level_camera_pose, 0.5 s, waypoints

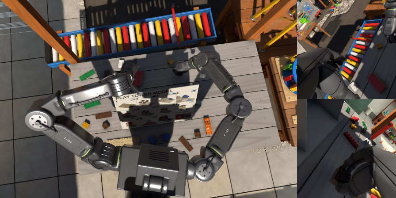R 198 1091 349, 0 100 0, -100 0 -5, 27, tips 13 20 104, 20 59 105, 6 59 105, -8 34 51, -17 33 46. L -56 844 256, 0 100 0, -31 -1 -95, 81, tips 13 10 103, 18 -89 104, 3 -90 105, -11 -90 102, -24 -88 86. Base. Camera 1933, 1 98 17, 100 -1 0
R549773337500600500400500495027t500500500i500500500m500500500r500500500l500500500 L486711314500600500469499405081t500500500i500500500m500500500r500500500l500500500 B500500500

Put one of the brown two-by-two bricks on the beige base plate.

R549763343500600500400500490012t501518495i499491498m500492497r500500497l500501498
